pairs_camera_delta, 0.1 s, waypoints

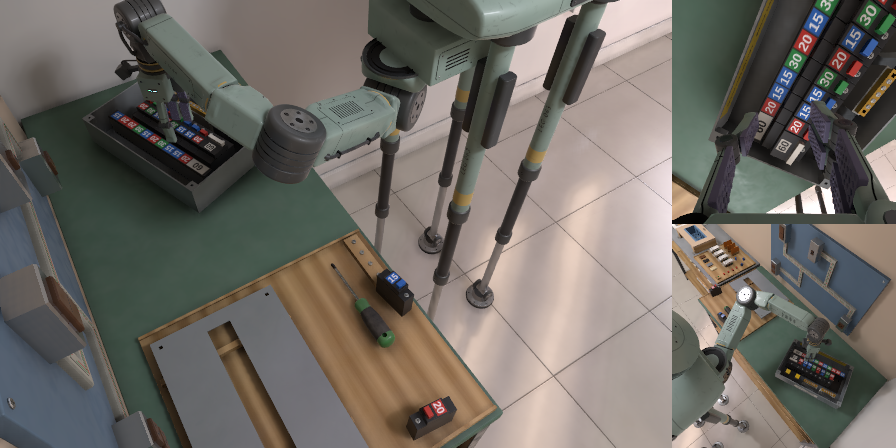R -332 -208 1137, 0 60 80, 16 -79 59, 54. Base. Camera 923, -1 -60 -80

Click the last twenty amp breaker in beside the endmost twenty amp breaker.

position x=+52 y=+51 z=-38 rotation rx=-0.2 ry=-8.2 rz=-11.7 | base forward=+0 left=-1 turn_left=+0.0
